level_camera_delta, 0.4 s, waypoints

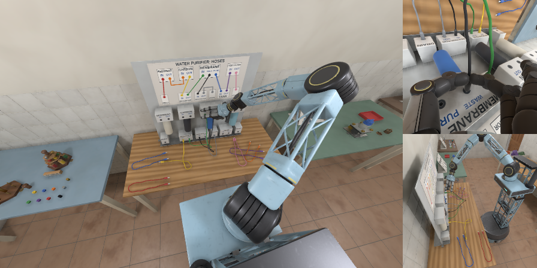R 92 746 800, -61 76 23, -79 -56 -23, 0, tips 0 -14 159, 30 107 170, 0 8 161, -30 107 169. Base. Head -16 50. Camera 1892, 0 77 64, 100 0 0

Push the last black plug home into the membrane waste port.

R496500518t500515490i500489505m500478485r500489506 B500500500
